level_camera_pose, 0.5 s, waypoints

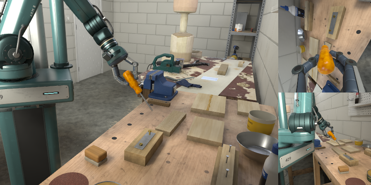R -20 209 741, 58 78 -24, -78 61 12, 20, tips 0 -17 121, 10 18 123, -10 16 122. Camera 417, 1 33 94, 100 -3 0
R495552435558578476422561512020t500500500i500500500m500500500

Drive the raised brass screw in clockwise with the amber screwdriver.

R503548423530595491432528568005t500524488i500479491m500482493
